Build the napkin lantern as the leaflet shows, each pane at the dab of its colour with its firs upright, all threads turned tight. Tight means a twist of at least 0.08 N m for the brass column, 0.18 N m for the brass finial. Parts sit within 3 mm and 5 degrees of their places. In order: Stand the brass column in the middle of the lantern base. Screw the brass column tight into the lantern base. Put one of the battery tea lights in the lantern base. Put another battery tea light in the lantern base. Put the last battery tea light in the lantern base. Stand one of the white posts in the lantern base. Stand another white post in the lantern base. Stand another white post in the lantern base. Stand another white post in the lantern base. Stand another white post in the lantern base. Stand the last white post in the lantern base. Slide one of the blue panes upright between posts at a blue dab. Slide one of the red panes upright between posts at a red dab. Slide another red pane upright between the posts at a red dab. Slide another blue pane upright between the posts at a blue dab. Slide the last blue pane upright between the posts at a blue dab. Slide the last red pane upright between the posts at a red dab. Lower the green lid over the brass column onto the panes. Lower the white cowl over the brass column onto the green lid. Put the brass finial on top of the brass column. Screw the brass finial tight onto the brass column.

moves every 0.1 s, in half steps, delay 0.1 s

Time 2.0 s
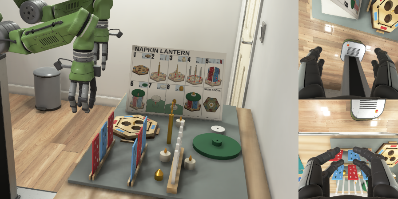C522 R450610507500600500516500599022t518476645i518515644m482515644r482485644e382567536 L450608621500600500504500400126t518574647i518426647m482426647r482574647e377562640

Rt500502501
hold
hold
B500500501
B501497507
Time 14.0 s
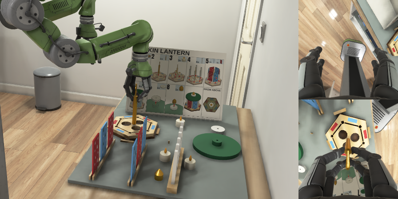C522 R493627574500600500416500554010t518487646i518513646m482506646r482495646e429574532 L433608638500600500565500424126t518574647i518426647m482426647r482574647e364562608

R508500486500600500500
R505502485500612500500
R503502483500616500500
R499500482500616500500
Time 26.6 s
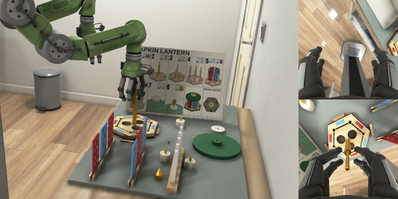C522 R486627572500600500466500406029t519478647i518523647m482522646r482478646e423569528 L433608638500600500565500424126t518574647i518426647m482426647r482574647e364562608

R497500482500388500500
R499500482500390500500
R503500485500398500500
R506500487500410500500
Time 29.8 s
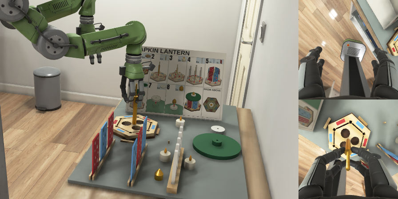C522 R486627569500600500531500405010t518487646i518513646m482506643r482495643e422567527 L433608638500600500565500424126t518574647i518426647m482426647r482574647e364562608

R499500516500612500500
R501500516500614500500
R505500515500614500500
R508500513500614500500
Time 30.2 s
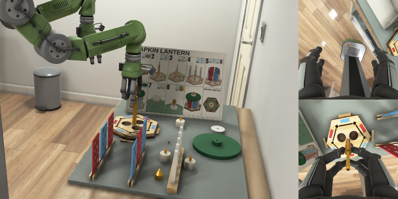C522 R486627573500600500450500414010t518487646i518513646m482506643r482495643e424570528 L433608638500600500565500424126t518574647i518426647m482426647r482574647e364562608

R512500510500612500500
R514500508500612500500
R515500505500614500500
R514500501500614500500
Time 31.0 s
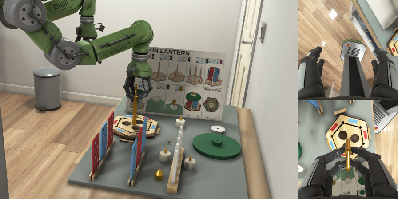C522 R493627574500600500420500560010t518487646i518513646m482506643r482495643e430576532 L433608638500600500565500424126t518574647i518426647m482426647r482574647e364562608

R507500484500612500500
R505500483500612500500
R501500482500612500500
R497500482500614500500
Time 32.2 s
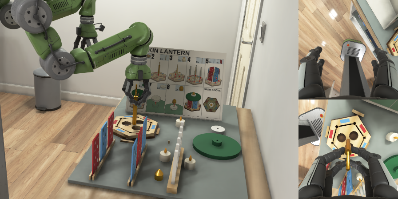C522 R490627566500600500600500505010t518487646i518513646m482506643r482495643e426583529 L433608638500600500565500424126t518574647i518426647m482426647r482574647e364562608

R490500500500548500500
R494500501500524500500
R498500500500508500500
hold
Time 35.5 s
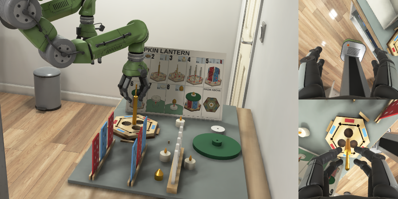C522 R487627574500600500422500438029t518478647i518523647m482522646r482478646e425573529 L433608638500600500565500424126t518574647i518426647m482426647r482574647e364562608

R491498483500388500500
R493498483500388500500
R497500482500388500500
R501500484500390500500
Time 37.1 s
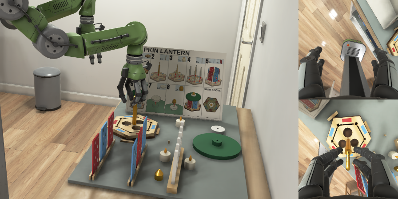C522 R487627567500600500573500432020t518483647i518518647m482519646r482481646e421565526 L433608638500600500565500424126t518574647i518426647m482426647r482574647e364562608

Rt500502500i500498500m500499500r500502500
Rt500504501i500496501m500497501r500504501
Ri500502501m500498501
R498500500500504500500t500499500m500496500r500504500
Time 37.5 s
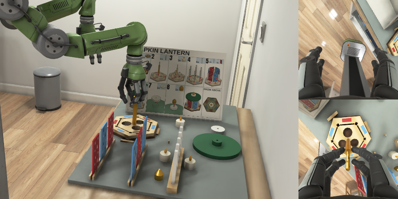C522 R487627567500600500573500432014t518485647i518516647m482516646r482485646e421565526 L433608638500600500565500424126t518574647i518426647m482426647r482574647e364562608

R496500501500524500500t500504498i500494498m500497499r500504498
R495500505500548500500t500508496i500487495m500491496r500510495
R494498509500576498500t500512495i500482493m500487494r500513494
R494498513500596498500
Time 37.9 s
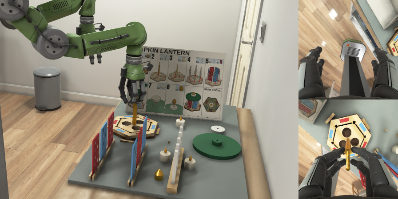C522 R486628568500600500554500416011t518487646i518514646m482509644r482492644e421567526 L433608638500600500565500424126t518574647i518426647m482426647r482574647e364562608

R497498515500608500500t500513495i500483493m500491496r500509496
R499498516500612500500t501515494i500481492m500490495r500510495
R503498516500612500500t501516493i500480491m500488494r500511494
R507498515500614500500
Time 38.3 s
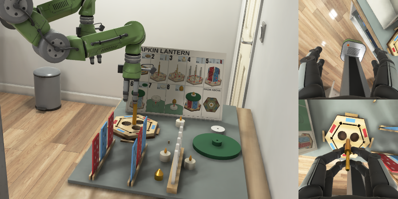C522 R486628571500600500477500403010t518487646i518513646m482507643r482495643e423570528 L433608638500600500565500424126t518574647i518426647m482426647r482574647e364562608

R510498512500614500500r500511495
R512498510500612500500t500515493
R515498505500614500500
R517498503500614498500
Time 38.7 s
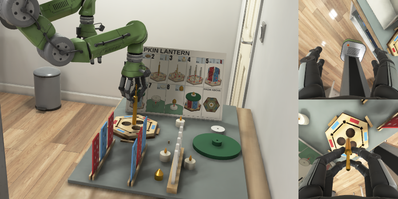C522 R488628574499600500412500452010t518487646i518513646m482507643r482495643e426573530 L433608638500600500565500424126t518574647i518426647m482426647r482574647e364562608

R516498499500614498500
R515498495500612500500
R515498493500614500500
R512500490500614500500
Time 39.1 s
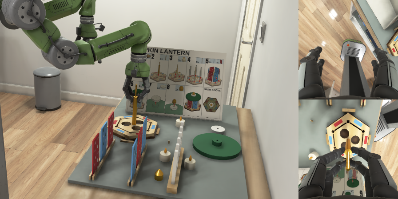C522 R492628574500600500406500534010t518487646i518513646m482507643r482495643e429576532 L433608638500600500565500424126t518574647i518426647m482426647r482574647e364562608

R510498486500612500500
R507498484500612500500
R503500483500612500500
R499498484500614500500
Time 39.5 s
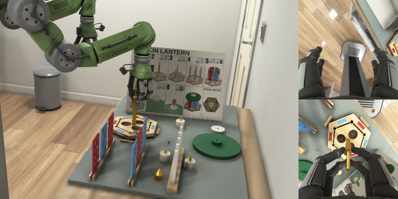C522 R495628571500600500463500593010t518487646i518513646m482507643r482495643e430578531 L433608638500600500565500424126t518574647i518426647m482426647r482574647e364562608

R497498482500614500500
R493500483500612500500
R489500486500612500500
R488498488500614500500
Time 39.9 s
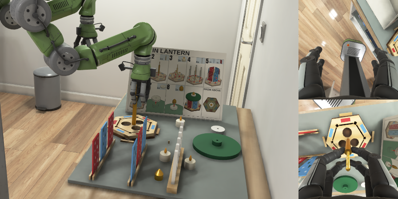C522 R494628568500600500545500589010t518487646i518513646m482507643r482495643e428581530 L433608638500600500565500424126t518574647i518426647m482426647r482574647e364562608

R484500491500614500500
R482500493500610500500
R483498495500602500500
R484498499500590500500
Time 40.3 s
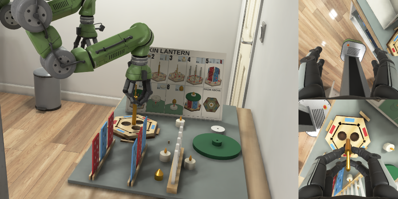C522 R492628565500600500593500536010t518487646i518513646m482507643r482495643e426582529 L433608638500600500565500424126t518574647i518426647m482426647r482574647e364562608

R488500502500570500500
R492500501500548500500
R494498501500526500500
hold
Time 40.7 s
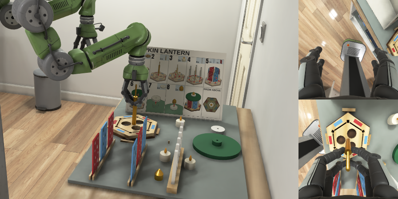C522 R489628565500600500598500481010t518487646i518513646m482507643r482495643e424584528 L433608638500600500565500424126t518574647i518426647m482426647r482574647e364562608

hold
R500498500t500511495i500484493m500491496r500508496
R500496500t500504499i500494498m500497499r500503499
Rt500499500i500501500m500501500r500499500
R500496500502496500500t500499500m500501500r500499500
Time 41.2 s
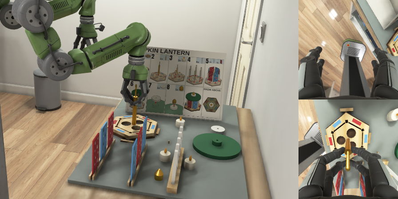C522 R489628565500600499598500479011t518486647i518514647m482507643r482495643e425584528 L433608638500600500565500424126t518574647i518426647m482426647r482574647e364562608

R502498500502476500500t500499500i500502500m500502500r500498500
R506498499500452500500t500498500i500502500m500502500r500498500
R510500500500426500500t500495500i500506500m500506501r500492501
R513500502500404500500t500493499i500507500m500510502r500488502
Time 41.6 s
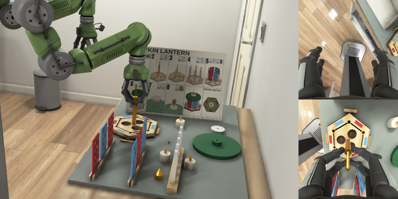C522 R490627566500600500600500505017t518483647i518516647m482510644r482492643e426583529 L433608638500600500565500424126t518574647i518426647m482426647r482574647e364562608

R513498504500392500500m500510502r500488502
R512498508500388500500i500503500m500508502r500491502
R510500510500388500500
R508500513500388498500m500503501r500497501
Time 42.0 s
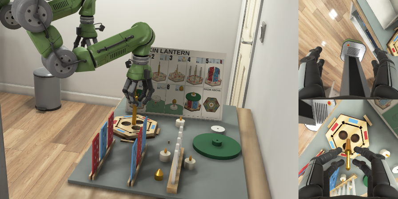C522 R493627567499600500566500575029t518477646i518522647m482520646r482480646e428581530 L433608638500600500565500424126t518574647i518426647m482426647r482574647e364562608

R505498515500388498500
R499498516500388500500
R497498517500388500500
R495498515500388500500
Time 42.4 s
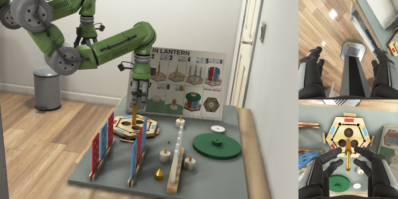C522 R494627570500600500488500599029t518477646i518523647m482522647r482478646e430579532 L433608638500600500565500424126t518574647i518426647m482426647r482574647e364562608

R490500514500388500500
R486500513500388500500
R483498509500388500500
R483498505500388500500
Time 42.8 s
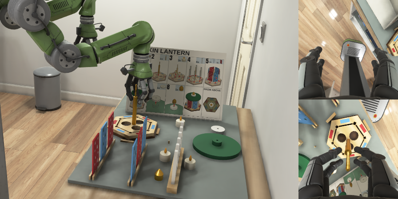C522 R493628574500600500418500558029t518477646i518523647m482522647r482478646e429577532 L433608638500600500565500424126t518574647i518426647m482426647r482574647e364562608

R482498503500388500500
R482498501500388500500
R481500495500388500500
R482500491500388502500
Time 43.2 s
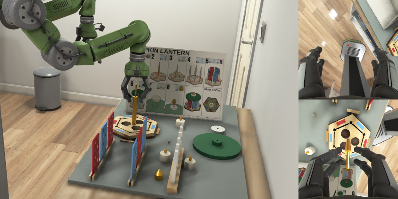C522 R489627574500600500403500478029t518477646i518523647m482522647r482478646e426575530 L433608638500600500565500424126t518574647i518426647m482426647r482574647e364562608

R486498488500388500500
R487498486500388500500
R489500486500388500500
R493500485500386500500
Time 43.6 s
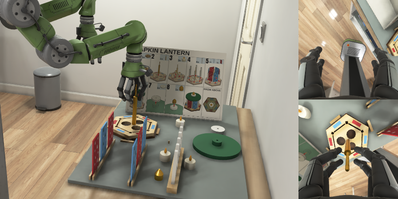C522 R486627572500600500452500413029t518477646i518523647m482522647r482478646e423572528 L433608638500600500565500424126t518574647i518426647m482426647r482574647e364562608

R497500482500388500500
R499498482500390500500
R501500484500398500500
R504500487500410500500
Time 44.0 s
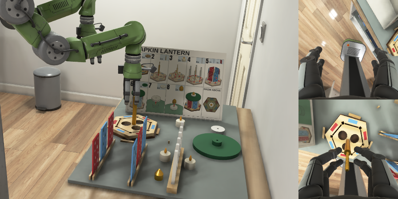C522 R486627569500600500522500403029t518477646i518523647m482522647r482478646e422570527 L433608638500600500565500424126t518574647i518426647m482426647r482574647e364562608

R504498491500432500500
R503498493500452500500
R501500496500474500500
hold
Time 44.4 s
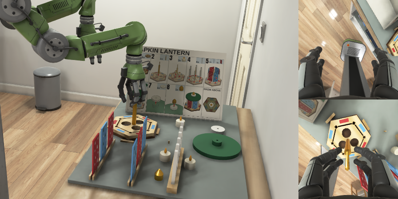C522 R487627567500600500571500429029t518477646i518523647m482522647r482478646e421568526 L433608638500600500565500424126t518574647i518426647m482426647r482574647e364562608

hold
hold
Rt501504500i500495500m500495500r500504500
R498500500
Ri500495500m500495500r500504501
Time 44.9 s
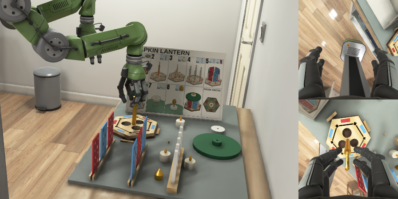C522 R487627567500600500571500430023t519480646i518519647m482519647r482480646e421568526 L433608638500600500565500424126t518574647i518426647m482426647r482574647e364562608

Rt500504501i500495500m500495500r500504501
Ri500495500m500495500r500505500
Rt500504501i500495500m500495500r500506500
Rt500506500i500494500m500495500r500506500
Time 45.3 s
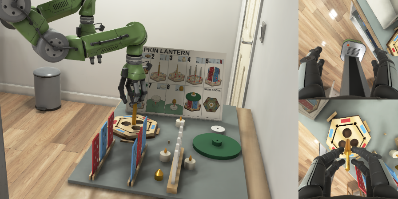C522 R487628567500600500571500430014t519484647i518515647m482513647r482485647e421568526 L433608638500600500565500424126t518574647i518426647m482426647r482574647e364562608

Rt500506500i500499500m500495500r500506500
Rt500501499m500495500r500506499
R498500498m500495500r500506500
Rt500503499i500497499m500497500r500503500
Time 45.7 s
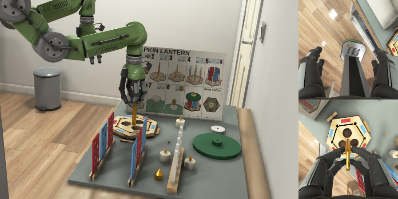C522 R487627567500600500571500430014t519485647i518515647m482508647r482492647e421568526 L433608638500600500565500424126t518574647i518426647m482426647r482574647e364562608

Rt500511496i500487495m500491495r500509495
Rt500517493i500478490m500482490r500518490
Rt500521490i500472485m500476485r500524485
Rm500478487r500522487
Ri500473486
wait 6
R498498500500512500500
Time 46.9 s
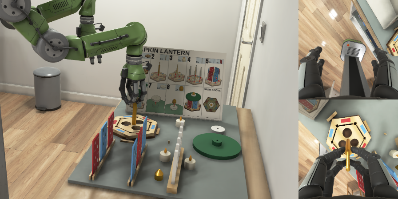C522 R487628567500600500571500430009t519487647i518513647m482505645r482495645e421568526 L433608638500600500565500424126t518574647i518426647m482426647r482574647e364562608

R494498503500536500500
R493498507500562500500
R492498512500588500500
R494498513500604500500
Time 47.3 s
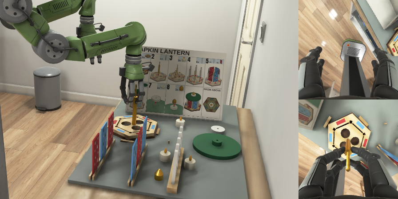C522 R486628569500600500535500406009t519487647i518513647m482505645r482495645e422570527 L433608638500600500565500424126t518574647i518426647m482426647r482574647e364562608

R497498515500612500500
R501498516500614498500
R503498516500614498500
R506498513500614500500
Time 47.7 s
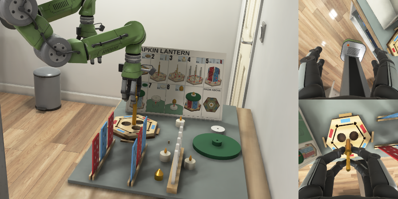C522 R486628572500600500454500411009t519487647i518513647m482505645r482495645e423573528 L433608638500600500565500424126t518574647i518426647m482426647r482574647e364562608

R510498510502614500500
R512498508500614500500
R513498506500612500500
R514498501500612500500
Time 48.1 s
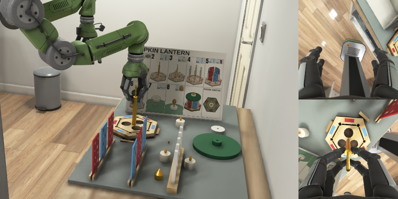C522 R489628574500600500406500466009t519487647i518513647m482505645r482495645e426575530 L433608638500600500565500424126t518574647i518426647m482426647r482574647e364562608

R514498499500614500500
R515498495500614500500
R513498492500614500500
R510498488500614500500
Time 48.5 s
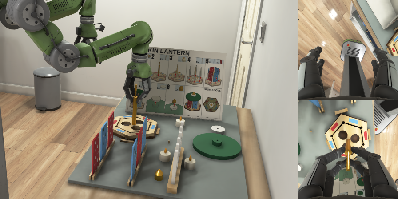C522 R492628574500600500412500548009t519487647i518513647m482505645r482495645e429578532 L433608638500600500565500424126t518574647i518426647m482426647r482574647e364562608

R508498486500614500500
R505498485500614500500
R503498483500612500500
R499498484500612500500
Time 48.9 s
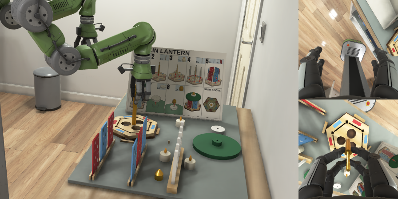C522 R495628570500600501488499599009t519487647i518513647m482505645r482495645e430580531 L433608638500600500565500424126t518574647i518426647m482426647r482574647e364562608

R495500483498614500500
R491500483498614500500
R489498486500614500500
R488498488500604500500
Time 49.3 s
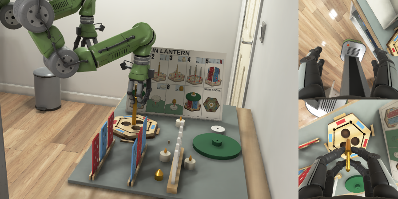C522 R494628567500600500558500581009t519487647i518513647m482505645r482495645e429582530 L433608638500600500565500424126t518574647i518426647m482426647r482574647e364562608

R486498492500590500500
R489498496500572500500
R491498497500554500500
R491498497500542500500
